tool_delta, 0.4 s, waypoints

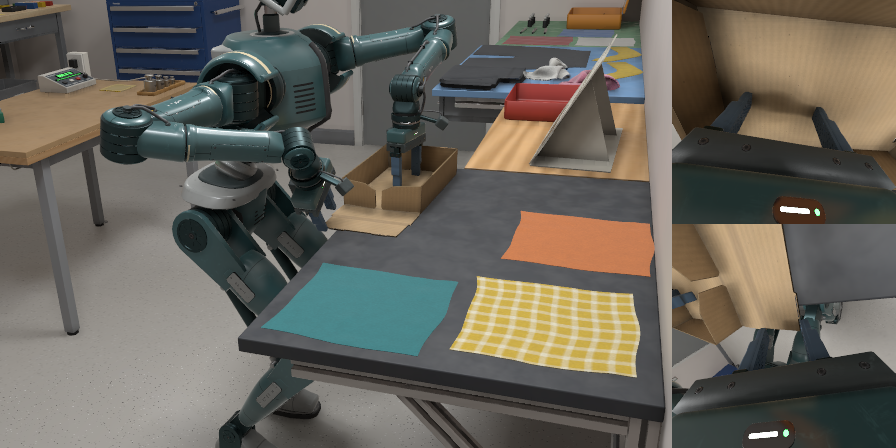R -40 554 1429, 21 83 51, -33 55 -76, 44. L 148 564 1693, 1 100 0, -53 0 -85, 85. Base. Camera 1358, -1 37 93, 100 4 0

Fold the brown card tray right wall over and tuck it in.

R501503515503500500500 L497500506500499500500 B500500500
